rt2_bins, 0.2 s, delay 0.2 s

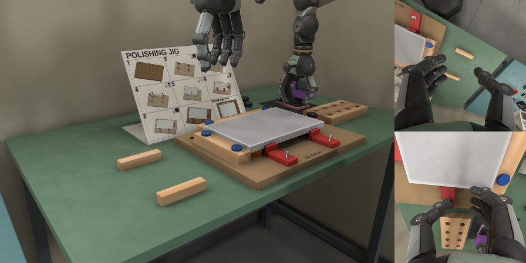R 453 -196 107, 0 0 -100, 100 0 0, 39, tips 0 -29 145, 23 27 147, 0 28 147, -23 27 146. L 382 333 304, 0 0 -100, -19 98 0, 54, tips 0 37 145, 23 -35 146, 0 -35 146, -23 -35 146. Base. Camera -27 838 405, 62 -69 -36, -74 -67 0

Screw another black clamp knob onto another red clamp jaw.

0 128 128 128 128 128 128 175 128 128 128 128 128 128 128 128 128 128 128 128 128 128 128 128 128 128 145 128 128 128 128 128 128 128 128 128 128 128 128 121 97 153
